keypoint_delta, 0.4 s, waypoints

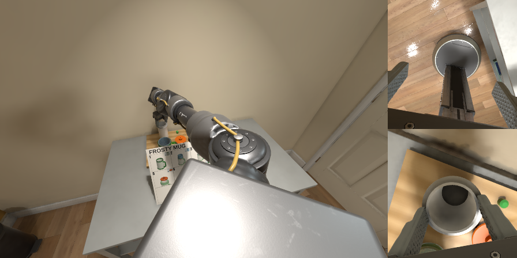R -229 605 778, -17 97 15, 67 0 75, 65. L -341 226 -89, 0 100 0, 39 0 92, 110. Base. Head -67 40. Camera 762, 0 65 76, 100 0 0

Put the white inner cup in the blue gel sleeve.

R500490501512501507487500490 L500500500 B500500500 E501500
